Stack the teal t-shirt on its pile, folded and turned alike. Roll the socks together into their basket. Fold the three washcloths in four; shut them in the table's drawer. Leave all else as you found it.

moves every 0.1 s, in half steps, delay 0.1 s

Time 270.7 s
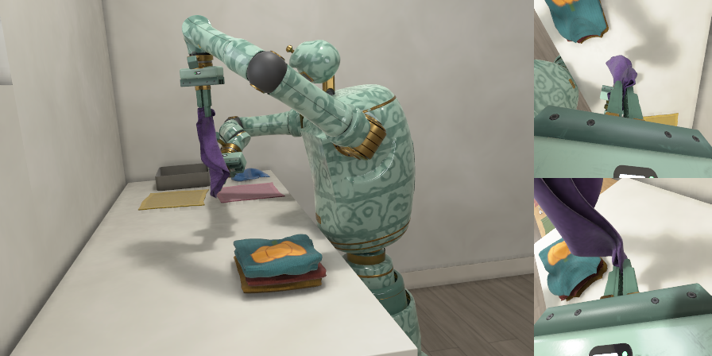C513 R457578573473554420407507536004e465548689 L456526566500600500405500532005e500499517

hold
R502498498499502496500
R500498498498508489500
R500498500495514481500
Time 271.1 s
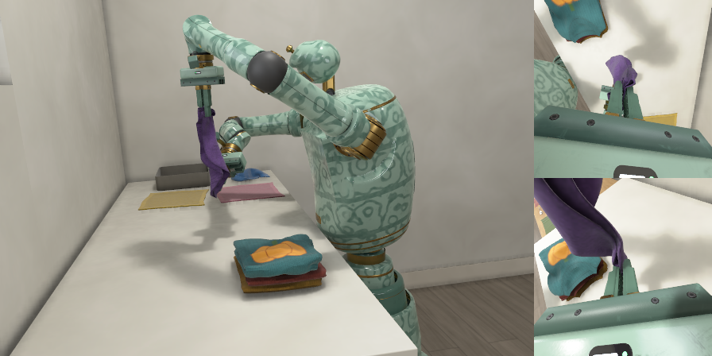C513 R457578573473554420407509537004e465548689 L456526566500600500405500532005e500499516

R502500500492518474500 L500498500
R502500500491520470500
R502500500491520470500
R500498500491520470500 L502498498
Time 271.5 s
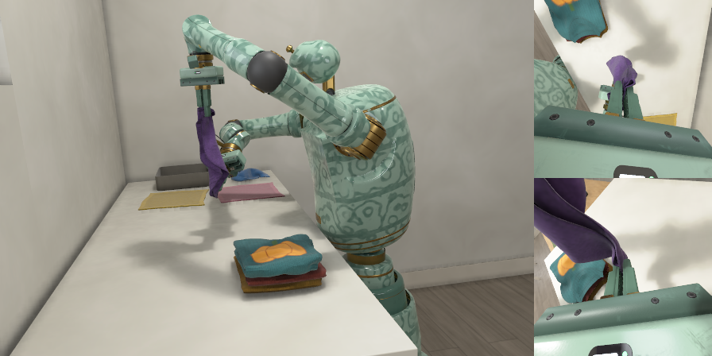C513 R457578573473555421415526547004e466552688 L455526566500600500405500532005e500499516

R500498500491520470500
R502498500490520472500
R502498500490522472500 L500498500
R502500500491520470500
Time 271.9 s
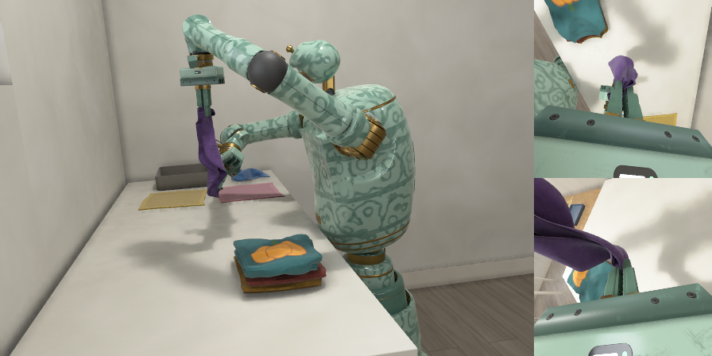C513 R457578573473555421431547555004e466556688 L456526566500600500405500532005e500499516

R500500498491520470500
R500498498490520472500
R502498500490520472500
R502498500491520470500
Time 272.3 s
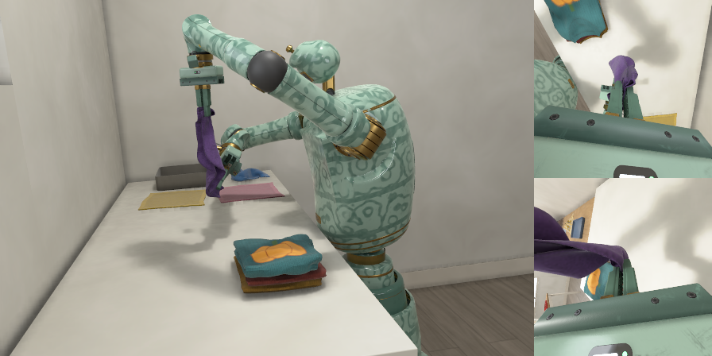C513 R457578573473555421452564560004e467561687 L455526566500600500405500532005e500499516

R502500500491522470500
R500498500490522472500
R502500500491520470500
R502498500491520470500
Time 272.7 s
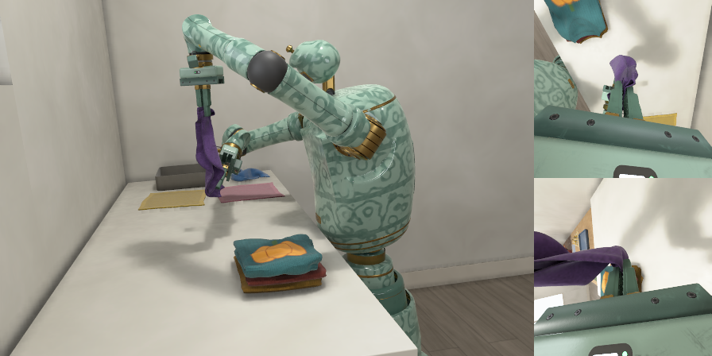C513 R457578573473555421476576561004e468565686 L455526566500600500405500532005e500499516

R500500500490520472500 L502500502
R500500498490520472500
R502498498491520470500 L502502502
R502498500491520470500 L502502502
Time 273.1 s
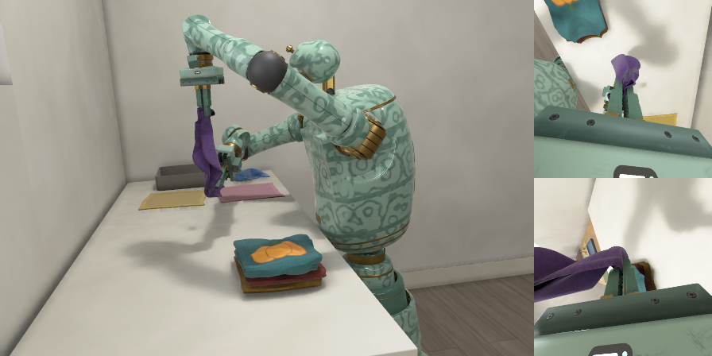C513 R457578573473555421502583556004e469569685 L455526566500600500405500532005e500499517

R502498500490522472500 L504502503
R502500500490522472500 L504502503
R500500500491520470500 L502502502
R500500500491520470500 L502502502
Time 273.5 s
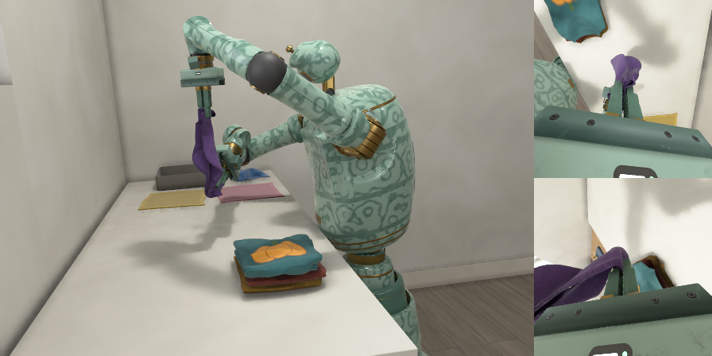C513 R457578573473555421528583548004e470573684 L456527567500600500405500532005e500500516

R502498500491520470500 L502504502
R502498498490520472500 L504504503
R502498498490520472500 L504502503
R500498500490522472500 L502502502
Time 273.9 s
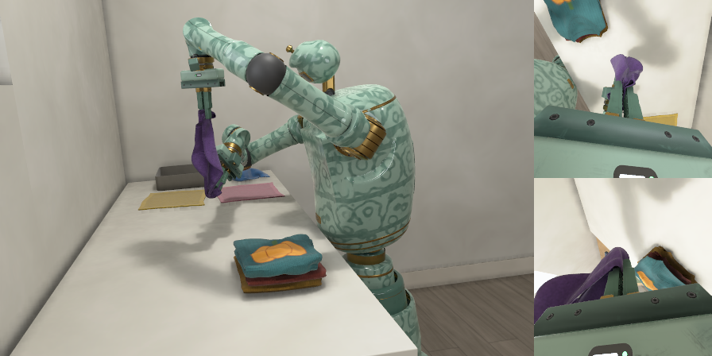C513 R457578573474555421552577536004e471577682 L456528567500600500405500532005e500501516

R502500500491522470500 L502502502
R502500500491520470500 L502502502
R500500500491520470500 L502502502
R500498500490520472500 L501504504
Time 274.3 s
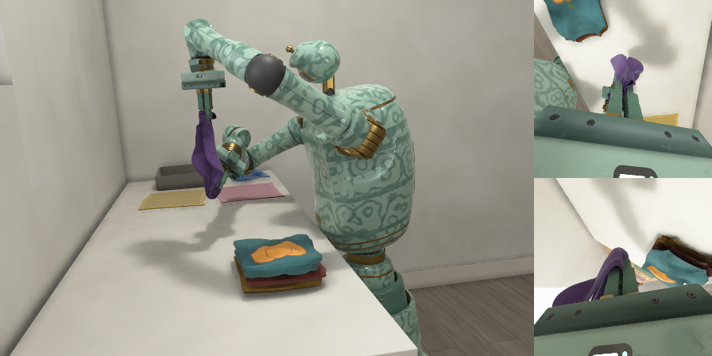C513 R457578573474555421572566521004e473581681 L456528568500600500405500532005e499501516

R502498500490520472500 L501504504
R502498498491522470500 L504504503
R500500498491522470500 L504502503
R500498500490520472500 L502504502
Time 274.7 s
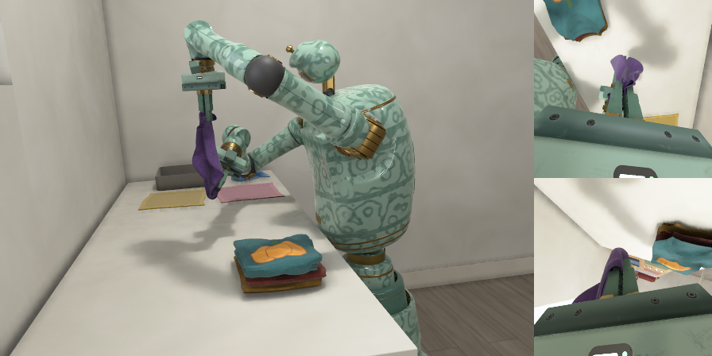C513 R457578573474555421587549505004e475585678 L456530568500600500405500532005e499502516

R502498500491520470500 L501504504
R502500500491520470500 L503504505
R500500500490520472500 L504502503
R502500500492518476500 L502502502
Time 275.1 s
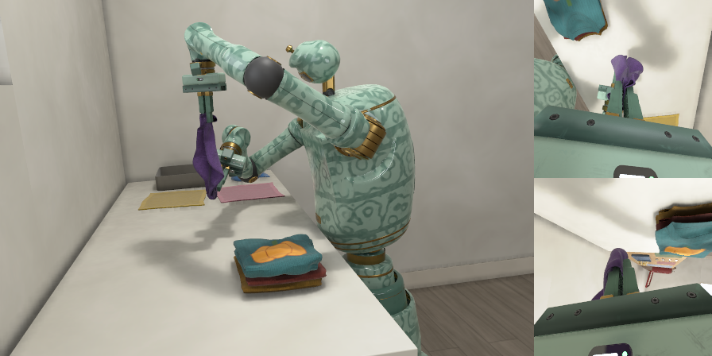C513 R457578573474555421595529489004e476588676 L456531569500600500405500532005e498502516

R502498500495514483500 L502502502
R500498500498508489500
R500498500499502496500
hold
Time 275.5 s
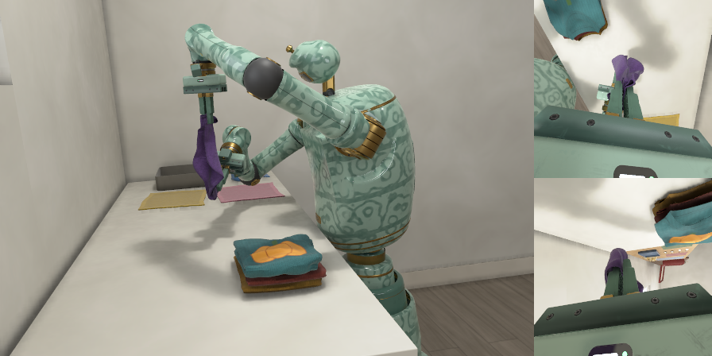C513 R457578573473555421596515478004e478590674 L456531569500600500405500532005e498503516

R502500500
hold
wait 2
R502496500e495488507 L502494500
R502482500e492464515 L504482501e510476504
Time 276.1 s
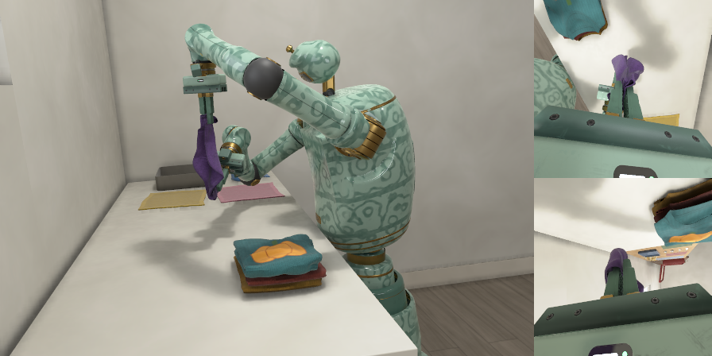C513 R457578573474555421596515478004e478590674 L456531569500600500405500532005e498503516

R504466501e495442519 L506464501500500502500e519454507
R504450501500500502500e499428518 L508450503e524440512
R504444501e500424514 L506442501e524436516
R502448502e502432512 L500448500e520442515
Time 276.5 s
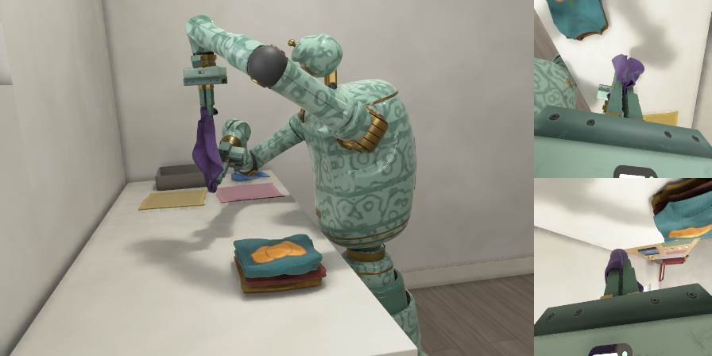C513 R457571573473554421596516478004e476579678 L457524570499600500405499532005e502494517

R500456502e507442509 L498454500e516448513
R498462500e509446508 L500460500e515452510
R500460500e507444507 L500458500e515452510
R500462500e507446507 L500462500e512454512
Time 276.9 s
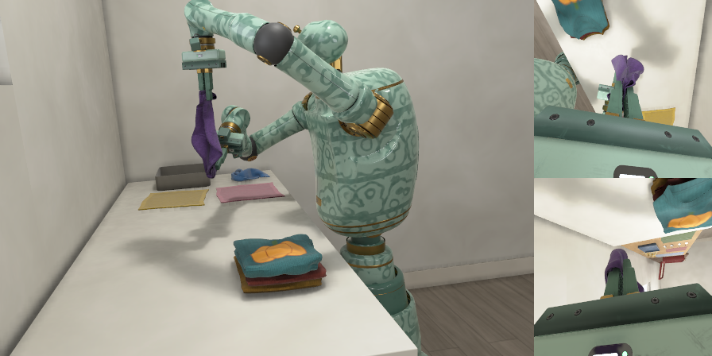C513 R457561573473554421596516478004e477566680 L457514570499600500405499532005e506483520

R500472500500500498500e511452508 L498472500e509460508
Re509468508 L498488500e504474503
R500500500
hold
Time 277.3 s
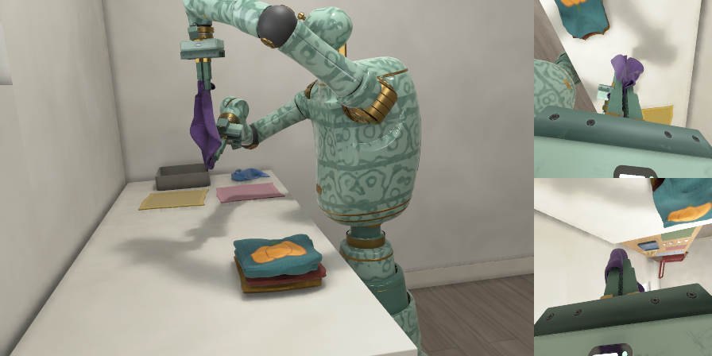C513 R457555573473555421596515478004e479556681 L457508570499600500405499532005e508474522

L500496500500498498500
hold
L502496500
hold
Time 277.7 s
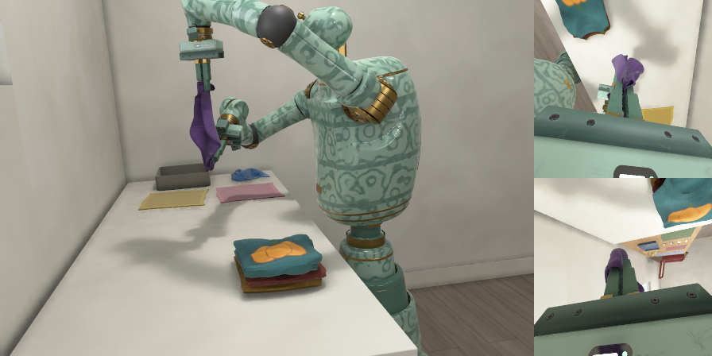C513 R457555573473555421596515478004e479556681 L457509570500600500405500531005e508475522

hold
R500498500497506493500
R502498500494510485500 L504500503
R502498500493514479500
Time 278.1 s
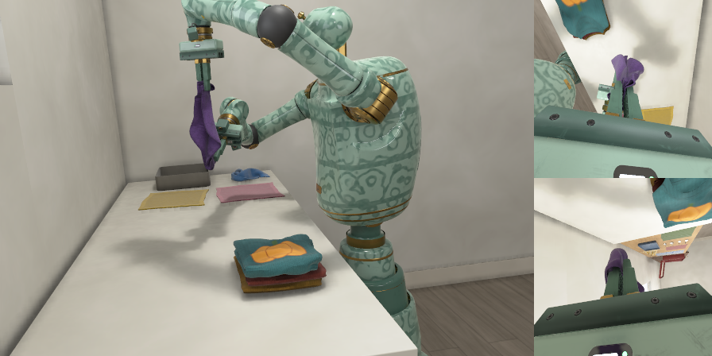C513 R457555573473555421596514477004e479556681 L456509569500600500405500531005e507475522

R502498500492518474500 L502500502
R500498500490520472500 L502502502500500500500
R500498500488520472500
R502500500488520472500 L502502502
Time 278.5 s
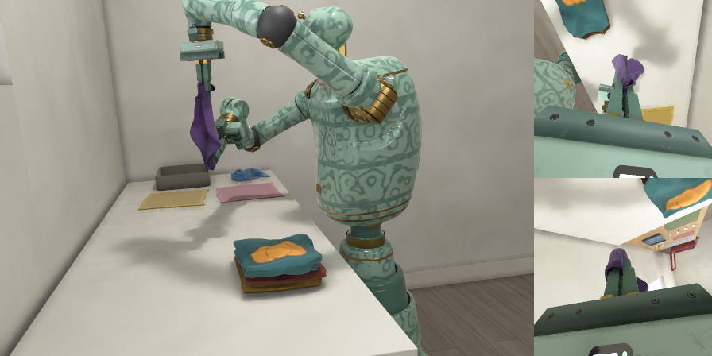C513 R457555573473554420594495465004e481559680 L457509570500600500405500531005e507475522

R502498500490520472500 L502502502
R502500498490518472500 L504502503
R500498498490518472500
R500500500490520472500 L502502502
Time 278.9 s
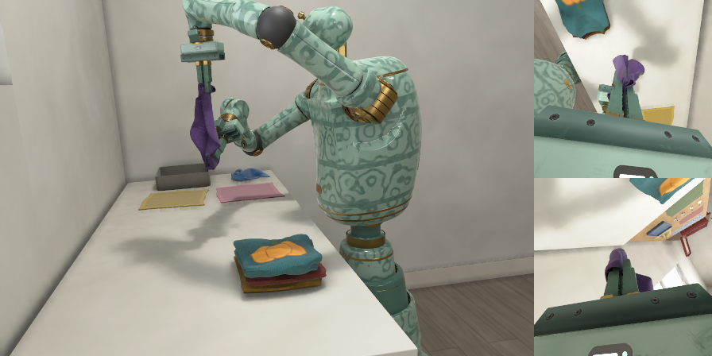C513 R457555573473553420584473454004e483563678 L457510570500600500405500532005e507475522

R500498500490520472500 L502502502
R502500500490520472500 L502502502
R502500500488520472500 L502502500
R502498500488518472500 L502502500
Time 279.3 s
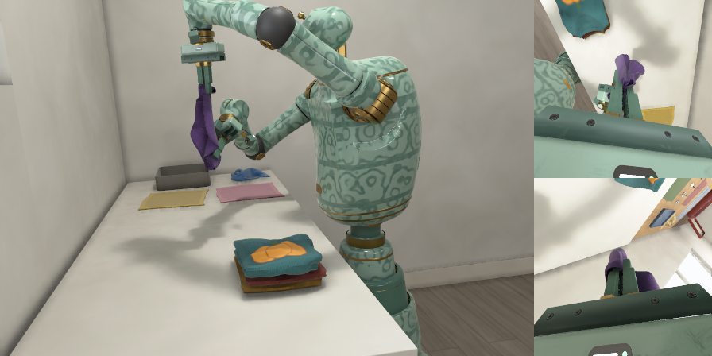C513 R457555573473553420569453446004e485567676 L457511571500600500405500532005e507476522

R502498500490518472500 L502502502
R500498500490518472500 L502502502
R500500500488518472500e507508495 L502504502
R500500498488520472500e504502501
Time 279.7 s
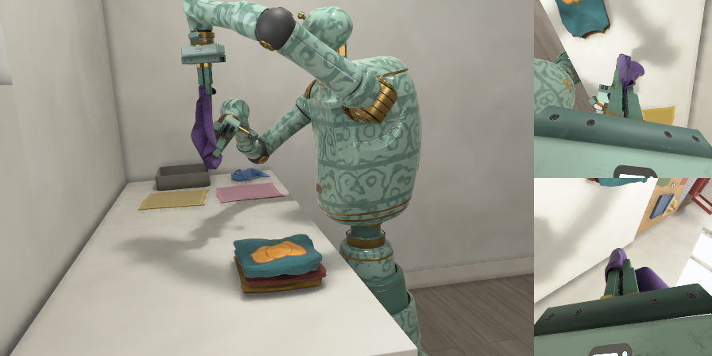C513 R457555573473552419550436442004e487570673 L457512571500600500405500531005e507476521

R502500500490520472500 L502502502
R502500500490518472500e502504498 L504502501
R502500500488518472500e500502502 L502504500
R500500500488518472500 L502502502
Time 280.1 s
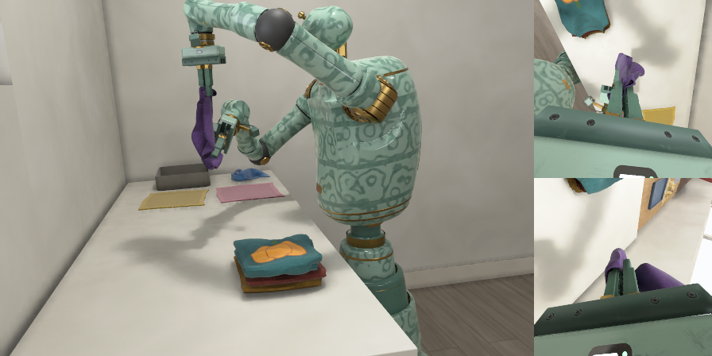C513 R457555573473551419527423442003e488571673 L457513571500600500405500532005e506477521

R502500500490518472500 L502502502
R502498500492514476500e507506495
R500498500494510485500 L502500500
L502500500500500498500
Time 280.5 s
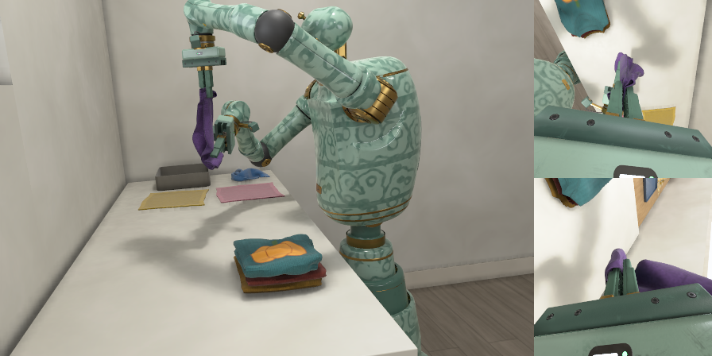C513 R457555573473550418504415447003e489572672 L457514572500600500405500532005e506477521

R500500500498502498500
hold
hold
hold
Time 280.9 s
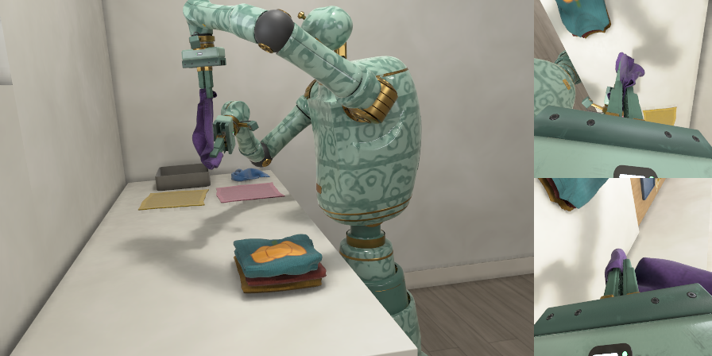C513 R457555573472550418501415448003e489573672 L457514572501600500405501532005e506477521

R502500500
R502500500498498500500 L500500500500496500500
R502500500494494499500 L500502500500492502500
R500502498488488498500 L500504500500488502500
R500502498484484497500 L502504500500484500500
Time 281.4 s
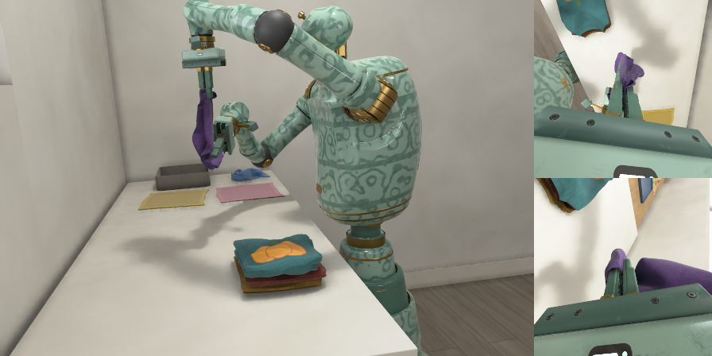C513 R457555573475548416502413450003e490574672 L457514572500600500404500528005e506477521

R500500500480482497500 L500506500500480500500
R500500500480482497500 L500506500500478500500
R502500500482484499500 L500506500500482500500
R502500500486488500500 L500504500500486502500
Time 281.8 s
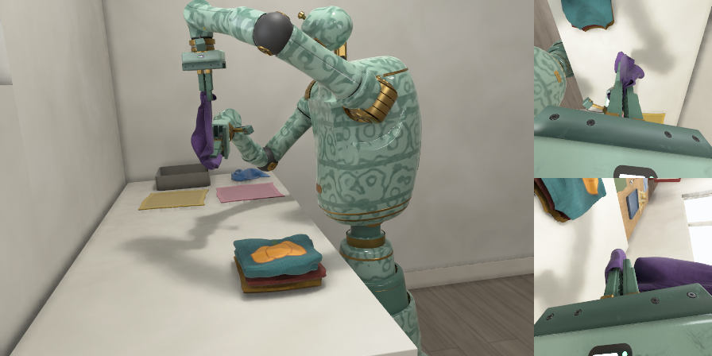C513 R457556573488536408506407463003e494577674 L457516572500600500401500514005e505479520

R500498500490492498500 L502502500500492502500
L502500500500496500500
R500500500
hold
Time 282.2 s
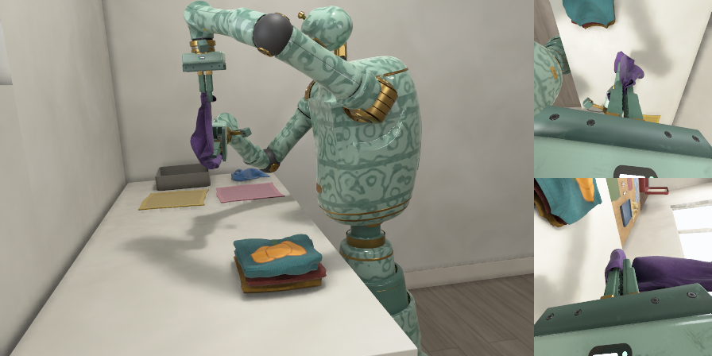C513 R457555573492531405508405469003e496579674 L457517572500600500400500509005e505479520

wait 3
R502500498
hold
hold
R502500500
